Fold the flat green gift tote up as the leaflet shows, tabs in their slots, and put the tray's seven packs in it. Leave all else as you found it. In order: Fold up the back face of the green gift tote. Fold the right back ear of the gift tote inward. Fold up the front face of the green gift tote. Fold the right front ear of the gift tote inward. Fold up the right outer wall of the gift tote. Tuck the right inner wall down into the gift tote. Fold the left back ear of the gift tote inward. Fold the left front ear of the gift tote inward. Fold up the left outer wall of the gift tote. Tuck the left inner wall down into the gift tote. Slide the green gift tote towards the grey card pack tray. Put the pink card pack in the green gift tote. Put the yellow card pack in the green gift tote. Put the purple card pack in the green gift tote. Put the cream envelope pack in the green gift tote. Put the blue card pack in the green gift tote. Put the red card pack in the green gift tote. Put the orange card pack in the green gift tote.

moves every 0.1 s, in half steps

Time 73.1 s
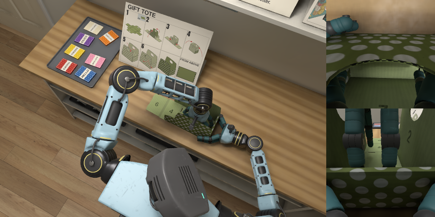C565 R552776357413517546547500588112t518426626i519574625m481569628r481431628e603762255 L540773360500600500411500546112t519568630i519431629m481431630r481568630e470689362

Rt500497498i500502499m500502500r500498500 L463472518i500483490m500480488
Rt500495497i500505498m500504500r500496500 L468432515r500501499
Rt500486492i500516492m500515491r500485491 L471418512i500494496m500491494
Rt500485491i500519488m500519487r500481487 L466430515t500499501i500503502r500499501
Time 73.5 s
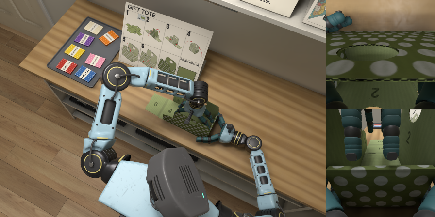C565 R551776357413517546547500588112t518417621i519583621m481578624r481422624e603762255 L535763363500600500411500546112t519571628i519417621m481415620r481570628e463685362

Rt500492496i500513492m500516489r500485489 L452456522i500508505m500506504
Rt500502501i500502499m500505496r500495496 L440478530t500498501i500509505m500510506r500499501
Ri500494504m500501500r500500499 L433492534i500509506
Rr500501500 L429498536i500507504m500507504r500498501e439498500
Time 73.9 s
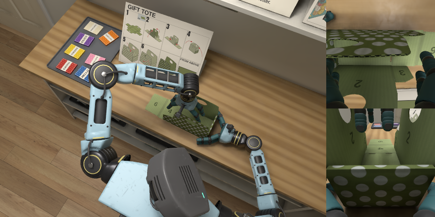C565 R551776357413517546547500588112t518415620i519588618m481586619r481416620e603762255 L526759368501600500411501547112t519569629i519426627m481423625r481570629e453683362

R511500494 L427500535i500506503m500508504
R530500484500498500500i500500499r500502501 L429498533t500499501i500505503m500507504r500498501
R536498481t500512508i500489507m500489507r500513509 L429498533
R526498486t500512507i500488507 L430498534t500498501i500503502m500504503r500498501
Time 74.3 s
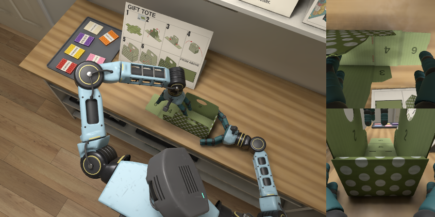C565 R555776355413517546546500589112t518420623i519582622m481582622r481422624e604761254 L513759374501600500412501547112t519568630i519431630m481430629r481568630e442683361

Ri500488508r500512508 L430500534m500502501
Rt500512506i500488507m500491505r500514505 L430500534t500498501i500502501r500498501
Rt500511505i500488506m500485506r500514503 L430500534t500498501i500505502m500504502r500496502
Rt500510504i500487504r500512502 L430498534t500494502i500510503m500509503r500490503
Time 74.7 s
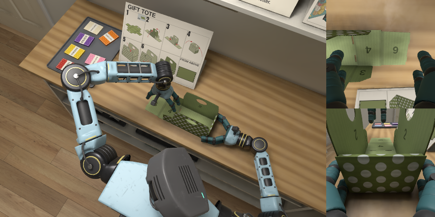C565 R556776355413517545546500589112t518435631i519568630m481569629r481438631e605761253 L502759380501600500412501547112t519566631i519435632m481432630r481565632e431686360

Rt500511501i500488502m500489503r500513500 L445498526t499500500i500501500m500502502r500500499
Rt500501500i500502499m500488501r500499500 L466500515t500501500i500498499r500502499
Rt500507502i500486504m500487503r500511502 Lt500503499
Rt500519504i500464506m500467505r500532503
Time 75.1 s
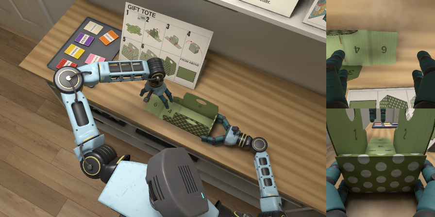C565 R556776355413517545546500589111t518437631i519565630m481562630r481440631e604761253 L496759383500600500412500547112t519566631i519435631m481434632r481565631e425688358

Rt500535504i500445502m500450501r500554497
Rt500538502i500443499m500445498r500558494
Rt500536502m500445497
Ri500444498m500444497
hold
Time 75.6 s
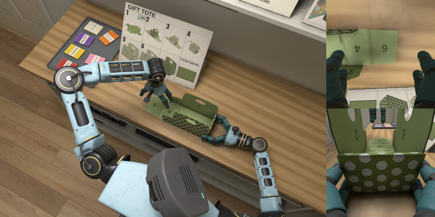C565 R556776354412517545546500589105t518441631i519562631m481561631r481443631e604761253 L496759383500600500411500546112t519566631i519435631m481433632r481566631e425687358

Rr500555494
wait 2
L520498547500498500500
L540502594500496500500
L554510624
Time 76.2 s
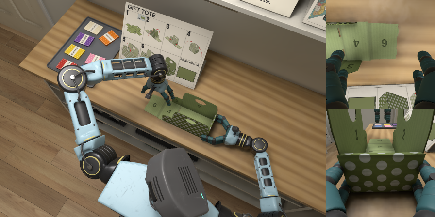C565 R556776354413517545546500589105t518441631i519562631m481561631r481442631e604761253 L498759390500600499411500546112t519566631i519435631m481433632r481566631e430688360

L555524620501496498500
L541550584
L525576541
L505584497
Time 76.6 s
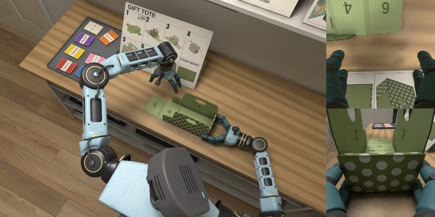C565 R556776355412517545546500589105t518441631i519562631m481561631r481443631e604761253 L506766406500600498410500544112t519566631i519435631m481433632r481566631e444693365

L489574467
L474548435
L464522413e438506491
L474504405e443502490
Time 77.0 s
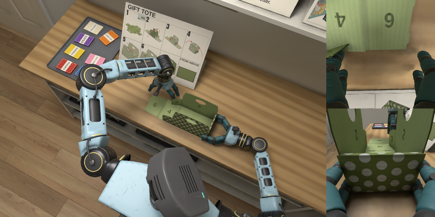C565 R556776355412516545546500589105t518441631i519562631m481561631r481442631e604761253 L503776397500600500410500544112t519566631i519435631m481433632r481566631e438695365

L491498410
L522500429i500499500
L549500447
L567500460i500498499
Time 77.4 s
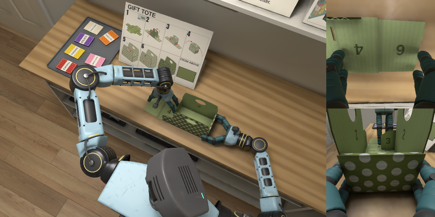C565 R556776354412517545546500589105t518441631i519562631m481561631r481442631e604761253 L505776384500600501410500544112t519566631i519435631m481435632r481566631e436695364

L562500472m500499499
L501498498i500500499m500497498
L428498525i500501500m500497498
L375498540
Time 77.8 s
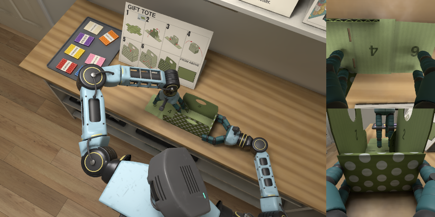C565 R556776355412516545546500589105t518441631i519562631m481561631r481443631e604761253 L508776383500600500410500544112t519566631i519434631m481434631r481566631e438695365

L360500526e383526467
L378500476e382526455
L403500420e390536449
L430500383m500501500e404536448
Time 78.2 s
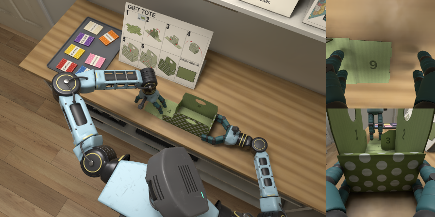C565 R556776355412516545546500589105t518441631i519562631m481561631r481443631e604761253 L487776382501600500410501544112t519566631i519434631m481433631r481566631e417700358

L452500376e433532458
L497500410e482510490
L537500458
L561500519
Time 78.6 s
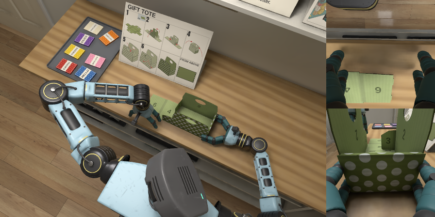C565 R556776354413517546546500589105t518441631i519562631m481561631r481443631e604761253 L484776366501600501410500544112t519566631i519434631m481434631r481566631e410703354

L565500562
L566498574
L568498562m500499500
L570498527i500499500
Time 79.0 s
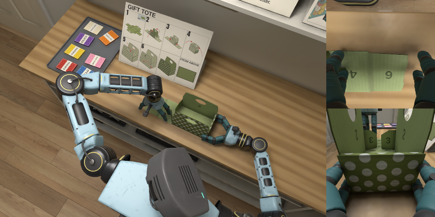C565 R556776355413516546546500589105t518441631i519562631m481561631r481443631e604761253 L495776376500600499410500544112t519566631i519435631m481435631r481566631e423700361

L570498492
L570498468
L568498461m500498500e566488515
L550498470
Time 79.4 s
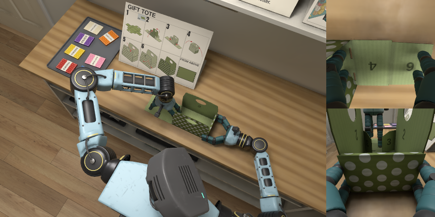C565 R556776354413516546546500589105t518442631i519562631m481561631r481443631e604761253 L507776374500600500410500544112t519566631i519437632m481434631r481566631e435699365

L526498483i500496499
Li500497499
Lm500501500
Li500498499
